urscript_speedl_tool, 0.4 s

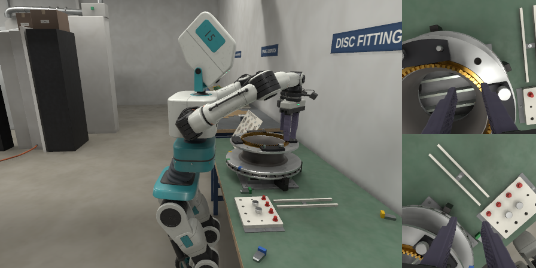R 401 338 1101, 0 100 1, -77 0 -64, 42. L 445 361 1317, 0 100 0, 3 0 -100, 42. Base. Camera 665, 0 28 96, 100 1 0

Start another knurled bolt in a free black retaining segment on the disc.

speedl(in_tool([0.167, 0.212, 0.005, 0.00, 0.01, -1.50]), a=5) # right
rq_move(172) # right
speedl(in_tool([-0.145, 0.228, 0.018, 0.01, 0.01, -0.65]), a=5) # left
rq_move(172) # left
set_base([0.000, 0.000, 0.000])
